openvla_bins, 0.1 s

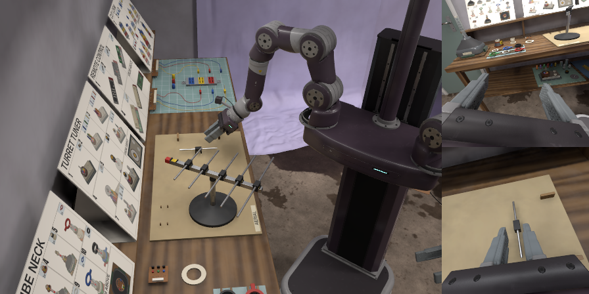R -47 -43 1704, -74 57 35, -8 -59 80, 29. L 561 322 1180, -97 23 4, -3 -28 96, 94. Base. Camera 1075, 1 -80 -60

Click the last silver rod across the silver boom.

121 133 131 128 128 128 78 128 128 128 128 128 128 255 128 128 128
